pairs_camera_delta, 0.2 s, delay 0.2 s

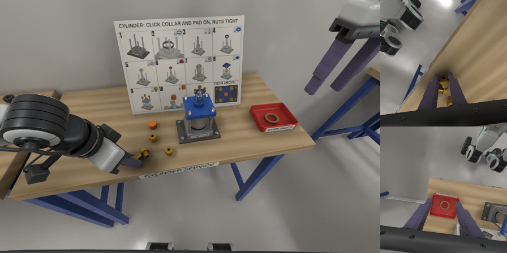R 326 -97 374, 0 64 77, -98 14 -12, 62. L -166 99 449, 18 41 89, -81 -45 37, 24. Base. Head 0 50. Camera 425, 0 -64 -77

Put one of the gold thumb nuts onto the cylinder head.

L: position x=+0 y=-6 z=-9 grip=-24 | base forward=+0 left=+0 turn_left=+0.0
